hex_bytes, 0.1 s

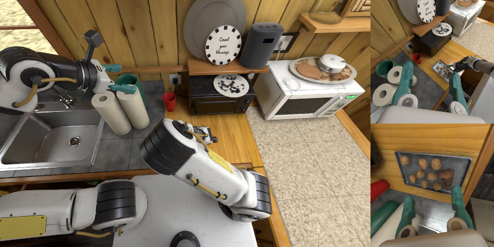R 41 703 339, -18 94 30, 30 35 -89, 72. L -175 285 339, 54 60 59, 58 25 -78, 72. Camera 832, 0 84 55, 100 0 0

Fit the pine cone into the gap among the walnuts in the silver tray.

done
